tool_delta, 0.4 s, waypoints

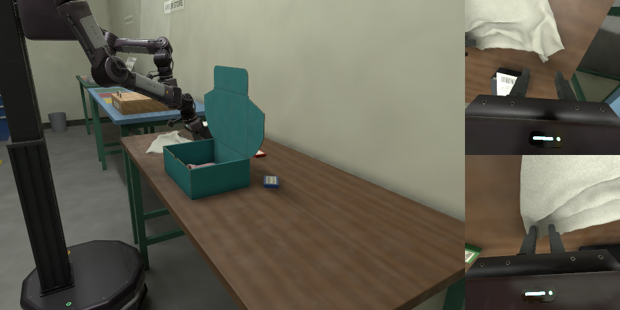R -152 424 1370, 27 95 15, -48 0 88, 21. L -303 269 1554, 12 99 6, -61 3 79, 44. Base. Camera 446, 0 33 94, 100 0 0

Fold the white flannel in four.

R497499483500500500519 L503503513501501530500 B500500500
